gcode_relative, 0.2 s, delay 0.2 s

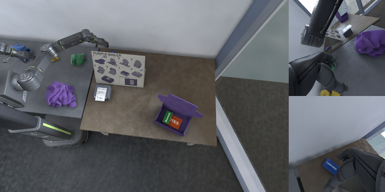R 499 -603 158, 4 13 -99, 21 -97 -12, 81, tips 13 -8 104, 17 85 105, 4 88 105, -10 88 102, -23 85 87. L 343 -73 233, 0 0 -100, 0 100 0, 62, tips 13 -2 105, 18 -76 105, 3 -76 105, -11 -77 102, -23 -78 91. Base. Camera -454 -883 1374, 35 -3 -94, -10 -99 -1

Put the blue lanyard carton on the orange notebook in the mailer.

T1 G91 G1 X-1.4 Y-5.2 Z-30.8 A-3.3 B2.1 C0.2 S73.8
T1 M100 (thumb) 0.1 0.3 -0.4
T1 M100 (index) 0.0 -1.7 0.0
T1 M100 (middle) 0.0 -2.7 0.0
T1 M100 (ring) 0.0 -1.0 0.0
